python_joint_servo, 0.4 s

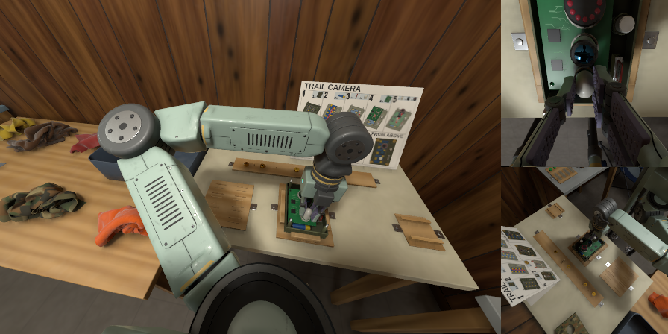R joints -53 109 69 138 62 89 -87, 495 -113 73, 0 0 -100, -3 -100 0, 19. Torso joints 618. Base. Camera 236 12 490, 69 10 -71, 15 -99 0
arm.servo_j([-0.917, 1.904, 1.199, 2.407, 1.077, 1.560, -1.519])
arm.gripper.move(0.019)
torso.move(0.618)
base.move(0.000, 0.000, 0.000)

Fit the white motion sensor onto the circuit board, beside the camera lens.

arm.servo_j([-0.916, 1.898, 1.218, 2.416, 1.094, 1.548, -1.522])
arm.gripper.move(0.009)
